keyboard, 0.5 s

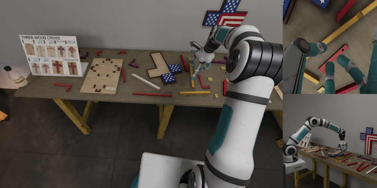R 357 591 671, -6 98 20, 98 9 -15, 28, tips 0 -22 146, 110 -35 132, 13 18 147, -13 18 147, -110 -36 132. Base. Camera 705, 0 80 61, 100 0 0

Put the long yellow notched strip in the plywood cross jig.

> d3 f51 w33 k10 q1 j3 x1
